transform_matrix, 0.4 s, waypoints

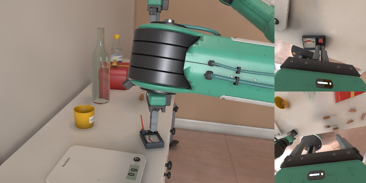R 557 -339 304, 0 0 -100, 0 -100 0, 110. L 511 -72 42, 0 1 -100, 23 -97 -1, 6. Camera 442 701 441, 15 -93 -35, -98 -18 5
right matrix: 1.000 -0.001 -0.002 0.557 -0.001 -1.000 0.002 -0.339 -0.002 -0.002 -1.000 0.304; gripper: 0.110
left matrix: 0.973 0.229 0.004 0.511 0.229 -0.973 0.007 -0.072 0.006 -0.006 -1.000 0.042; gripper: 0.006

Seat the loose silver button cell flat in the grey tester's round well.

right matrix: 1.000 -0.001 -0.001 0.557 -0.001 -1.000 0.001 -0.339 -0.001 -0.001 -1.000 0.304
left matrix: 0.975 0.223 0.003 0.511 0.223 -0.975 0.003 -0.072 0.004 -0.002 -1.000 0.038; gripper: 0.000
